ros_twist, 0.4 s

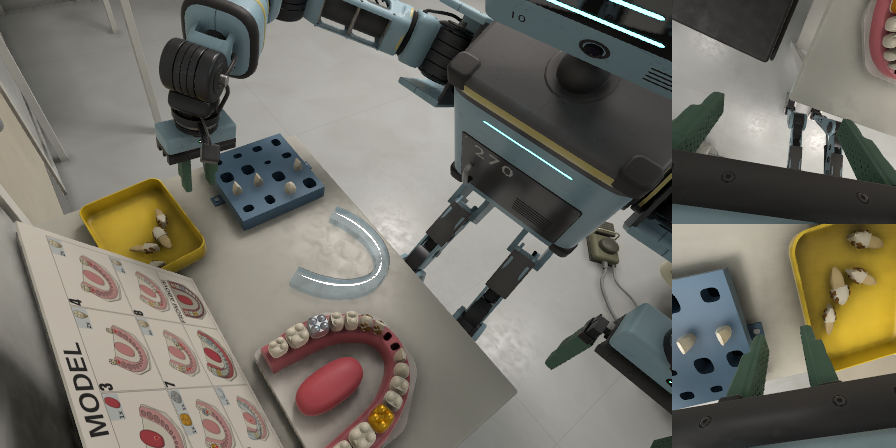R 586 -355 105, 12 -3 -99, 99 -9 12, 32. L 462 273 224, 0 0 -100, 0 -100 0, 110. Base. Camera 788 126 644, -48 -38 -79, -73 67 12

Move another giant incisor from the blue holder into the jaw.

right_twist: {linear: {x: -0.153, y: 0.006, z: -0.085}, angular: {x: 0.07, y: 0.25, z: -0.11}}
right_gripper: {position: 0.032}
left_twist: {linear: {x: 0.000, y: 0.000, z: 0.000}, angular: {x: 0.00, y: 0.00, z: 0.00}}
left_gripper: {position: 0.110}
cmd_vel: {linear: {x: 0.000, y: 0.000}, angular: {z: 0.000}}
